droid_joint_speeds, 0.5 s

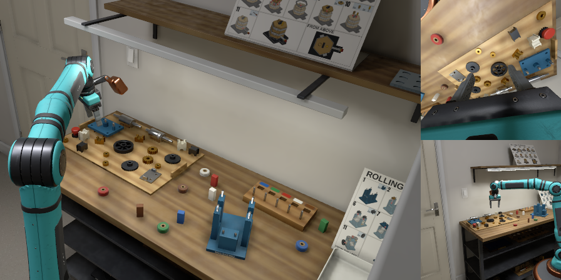R joints -45 4 88 -9 82 57, 556 442 211, 17 -4 -98, 20 98 -1, 74. Base. Camera -253 -735 1014, 68 51 -53, 64 -77 9

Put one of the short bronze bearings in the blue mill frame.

[-0.25, 0.39, -0.09, -0.87, 0.13, 1.28, 0.59, 0.000, 0.000, 0.000]
